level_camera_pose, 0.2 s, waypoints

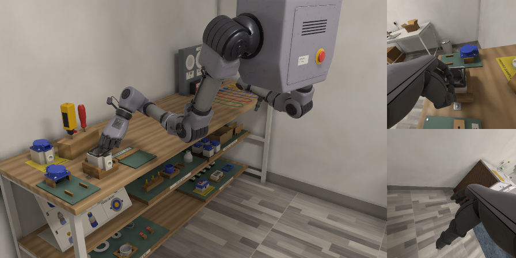R 382 583 1663, -1 100 5, 98 0 19, 96, tips 15 -12 123, 26 105 124, 5 106 125, -16 106 122, -40 102 103. L -340 588 1199, -33 94 12, 23 -4 97, 0, tips 15 -38 108, 21 -53 109, 5 -43 71, -11 -40 63, -27 -38 57. Base. Camera 1455, 0 39 92, 100 -1 0
R595646666499600505598500519096t500500500i500500500m500500500r500500500l500500500 L415647550467594512523496597000t500500500i500500500m500500500r500500500l500500500 B500500500

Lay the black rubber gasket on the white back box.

Lt501499499i500501499
